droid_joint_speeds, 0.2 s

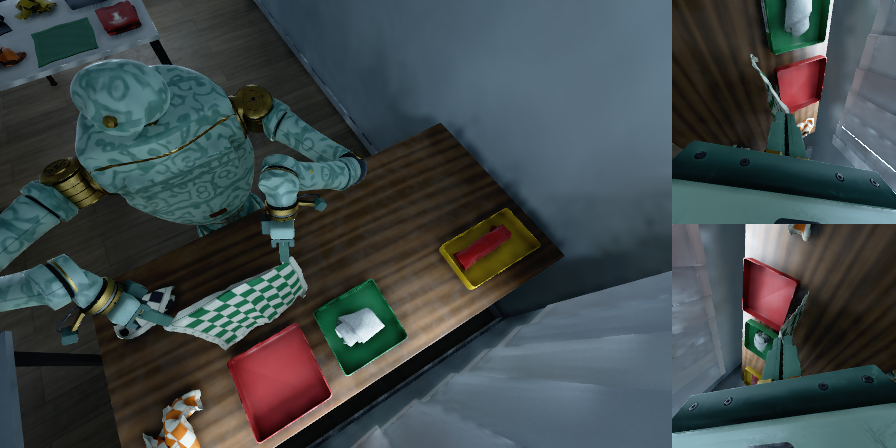R joints 117 54 -84 120 -114 91 99, 499 -166 318, 39 30 -87, -74 -46 -49, 2. L joints 82 33 -40 120 126 -138 10, 497 126 318, 40 -30 -87, 82 -32 48, 2. Torso joints 256. Base. Camera 763 118 1005, -37 21 -91, 50 87 0

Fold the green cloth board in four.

[-0.05, 0.04, 0.01, 0.14, 0.07, 0.12, 0.24, 0.97, 0.02, 0.12, -0.15, 0.11, 0.21, 0.11, 0.17, 0.97, -0.001, 0.000, 0.000, 0.00]
